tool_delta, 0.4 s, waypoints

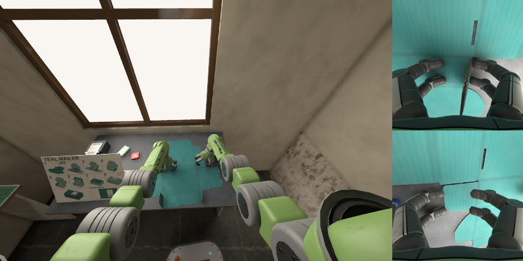R 44 858 514, -30 95 -5, -94 -30 -14, 44, tips 19 -30 132, 18 30 130, -18 30 130, -18 -30 132. L -206 867 475, 0 100 1, -99 0 -15, 45, tips 18 31 131, 18 -30 130, -18 -29 130, -18 31 130. Base. Camera 867, 0 71 71, 100 0 0

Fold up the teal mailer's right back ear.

R501506498496500501485t499507497i500501500m500500500r500504499 L503499507499500500506t500499500i500493504m500497502r500498500 B500500500
